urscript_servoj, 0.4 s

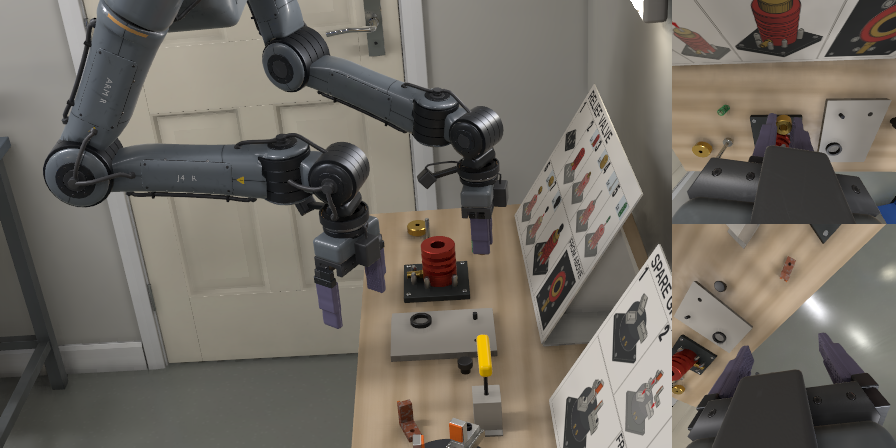R joints -37 -1 1 127 16 -90 18, 221 -270 183, 0 0 -100, -57 -82 0, 94. L joints 9 -4 -30 72 -4 -82 24, 419 22 91, 1 0 -100, -20 -98 0, 22. Torso joints 719. Base. Camera 366 -1561 1043, -11 87 -49, 99 6 -11
servoj([-0.6385, -0.0097, 0.0112, 2.2151, 0.2821, -1.5780, 0.3135]) # right
rq_move(0) # right
servoj([0.1508, -0.0723, -0.5313, 1.2621, -0.0766, -1.4239, 0.4116]) # left
rq_move(194) # left
set_torso([0.719])
set_base([0.000, 0.000, 0.0000])

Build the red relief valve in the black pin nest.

servoj([-0.6387, -0.0080, 0.0102, 2.2150, 0.2822, -1.5771, 0.3151]) # right
servoj([-0.0290, 0.0255, -0.5825, 1.5675, -0.0603, -1.5302, 0.4432]) # left
rq_move(255) # left
